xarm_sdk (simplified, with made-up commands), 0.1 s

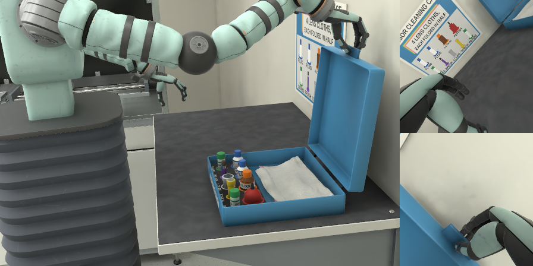R 707 -223 359, 24 -3 -97, 96 -11 24, 7, tips 13 31 104, 18 50 105, 3 51 105. L 336 304 133, 18 -2 -98, -98 11 -18, 59, tips 12 -4 104, 18 -75 105, 3 -75 105. Base. Camera 119 -1289 591, 18 92 -34, 98 -21 -7
right.set_servo_cartesian([707.0, -223.2, 359.2, 166.0, 0.1, 83.6])
right.set_gripper_position(71)
right.move_thumb(13.0, 31.0, 103.8)
right.move_index(17.9, 49.9, 105.1)
right.move_middle(3.3, 50.7, 104.8)
left.set_servo_cartesian([336.5, 303.9, 132.9, -169.7, -0.1, -96.4])
left.set_gripper_position(621)
left.move_thumb(12.3, -3.8, 104.5)
left.move_index(17.9, -75.2, 105.3)
left.move_middle(3.0, -75.4, 105.5)
base.move(0.0, 0.0, 0.0)

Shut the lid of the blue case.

right.set_servo_cartesian([683.8, -220.7, 362.2, 167.1, 0.3, 83.6])
right.set_gripper_position(50)
right.move_thumb(13.2, 30.9, 103.4)
right.move_index(17.7, 48.3, 104.4)
right.move_middle(3.3, 50.4, 104.7)
left.set_servo_cartesian([336.5, 303.8, 132.9, -169.7, -0.1, -96.3])
left.set_gripper_position(626)
left.move_thumb(12.4, -4.3, 104.4)
left.move_index(17.9, -75.5, 105.3)
left.move_middle(3.0, -75.6, 105.5)
base.move(0.0, 0.1, 0.0)
